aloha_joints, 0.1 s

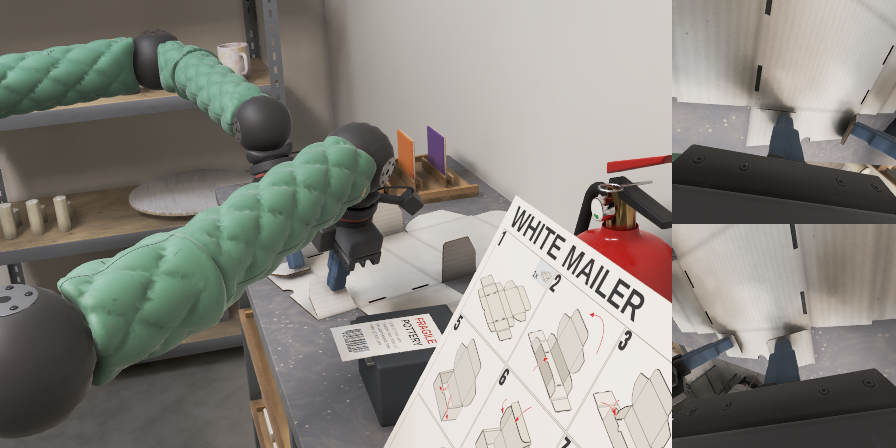R joints 84 50 -83 100 106 -81 31, 779 -204 838, -12 37 -92, 27 -88 -39, 0. L joints 91 29 -94 106 -92 64 -86, 740 -76 821, 10 -36 -93, 27 -89 37, 0. Torso joints 499. Base. Camera 601 -1273 1331, 16 92 -36, 98 -19 -7
[1.588, 0.513, -1.643, 1.854, -1.604, 1.120, -1.505, 0.00, 1.467, 0.878, -1.451, 1.748, 1.848, -1.405, 0.547, 0.00, 0.499, 0.000, 0.000, 0.000]

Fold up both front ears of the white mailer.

[1.584, 0.511, -1.646, 1.852, -1.608, 1.116, -1.505, 0.00, 1.452, 0.870, -1.460, 1.761, 1.817, -1.388, 0.564, 0.00, 0.498, 0.000, 0.000, 0.000]
